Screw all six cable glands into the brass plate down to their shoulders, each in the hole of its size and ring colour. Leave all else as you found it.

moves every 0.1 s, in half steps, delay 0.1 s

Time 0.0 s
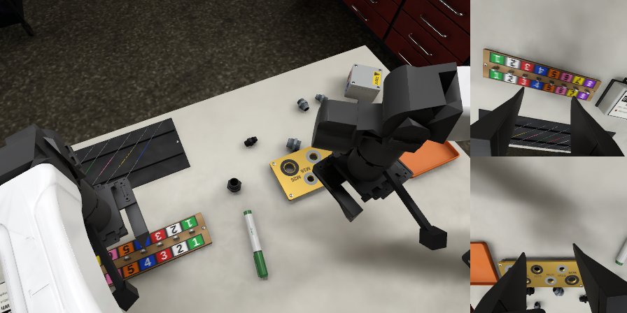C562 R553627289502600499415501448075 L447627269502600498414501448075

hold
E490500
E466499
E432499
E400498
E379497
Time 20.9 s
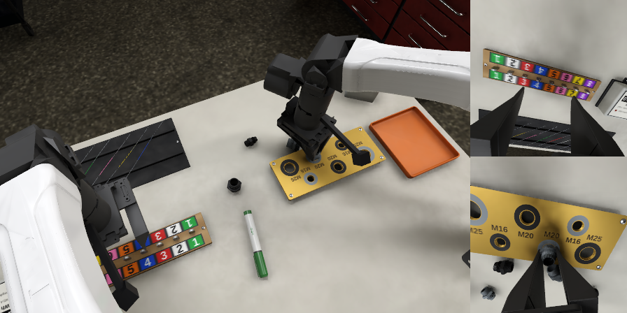C562 R539646327497600500415498447023 L447627269502600498414501448075

R499492502495624503500
R499492502495622503500
R499492502495624503500
R499492502495624503500
R499492498495622503500
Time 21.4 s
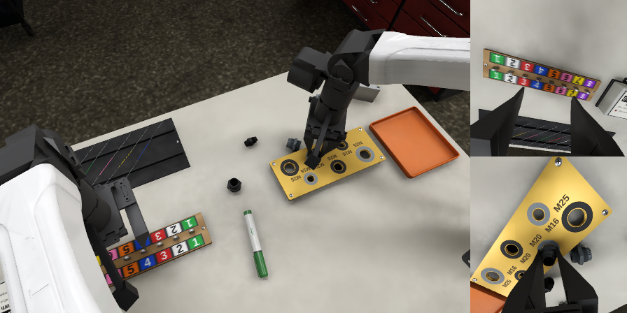C562 R539646327497600500411498546023 L447627269502600498414501448075

R497494495495614503500
R499496498498576501500
R501496502499532502517
R501496502499508502500
R501496498
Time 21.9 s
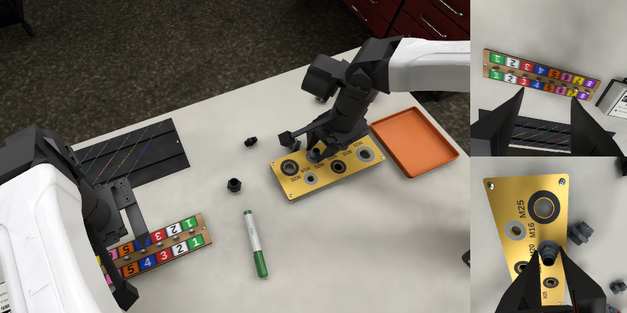C562 R539646327497600500448499585040 L447627269502600498414501448075

hold
R500496500500494500500
R500496500500456500500
R499496502502410501500
R496500501501384502500
R497506497502378501500
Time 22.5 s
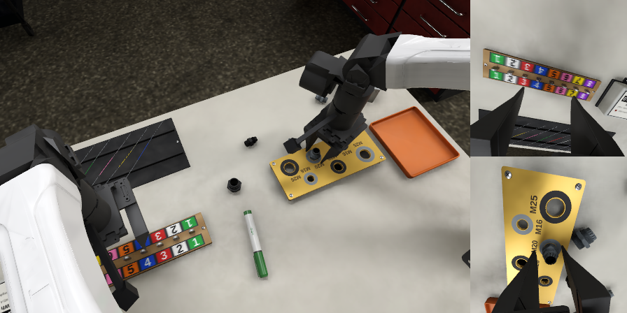C562 R539645326497600500419497558040 L447627269502600498414501448075

R501508498502378499500
R502508501502376499500
R500506500502376499500
R499506498502378499500
R498506499502378499500
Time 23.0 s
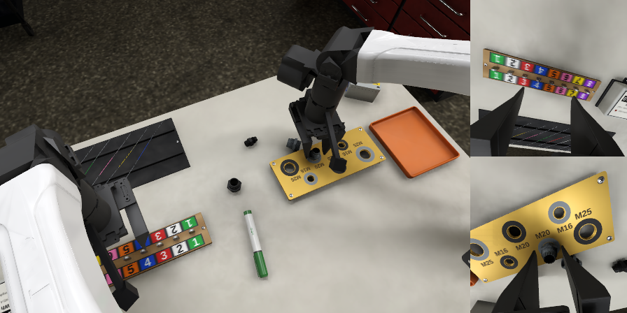C562 R539645326497600499409497459040 L447627269502600498414501448075

R500506500504378499500
R499500502506376500500
R499494502506376502500
R500494500506378502500
R501494498506376502500
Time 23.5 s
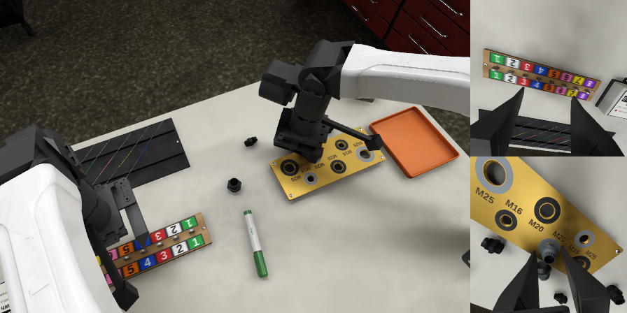C562 R539645327497600500489499401040 L447627269502600498414501448075

R498492499506376502500
R496488501506376502500
R496488499506376502500
R499492498506378502500
R500494500505378503500
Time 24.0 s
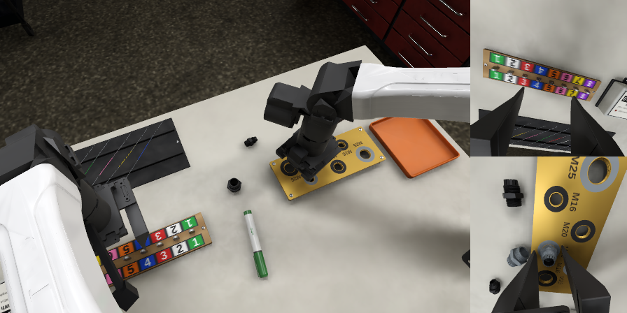C562 R539646326498600500581502441040 L447627269502600498414501448075

R501494504503386503500
R499492502501424502500
R499492502
R501494502501494502500
R501494502
